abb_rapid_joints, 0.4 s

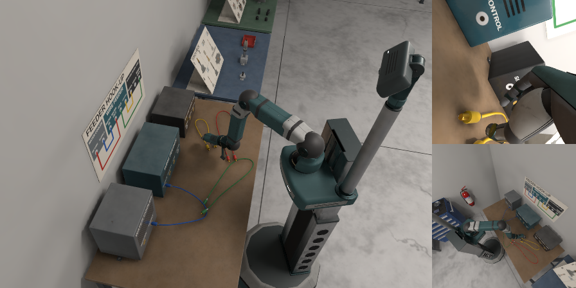R joints 53 78 98 -59 -31, 419 -477 902, 5 -58 -82, 84 -42 35, 21, tips 15 22 124, 15 72 126, 6 44 74. Torso joints 872. Base. Camera 632 884 2438, -13 -65 -75, -99 15 4
MoveAbsJ [52.6,78.0,97.6,-59.4,-30.9], vmax, fine, tool0;
g_MoveTo 21.0;
Set_thumb [15.0,22.0,124.3];
Set_index [14.8,72.4,125.7];
Set_middle [6.3,43.6,74.4];
Set_torso [872.4];
Set_base [0.0,0.0,0.0];

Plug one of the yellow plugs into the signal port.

MoveAbsJ [52.2,83.5,93.5,-63.6,-31.0], vmax, fine, tool0;
g_MoveTo 21.3;
Set_thumb [14.9,21.5,124.7];
Set_index [14.4,72.6,125.7];
Set_middle [6.3,43.7,74.7];
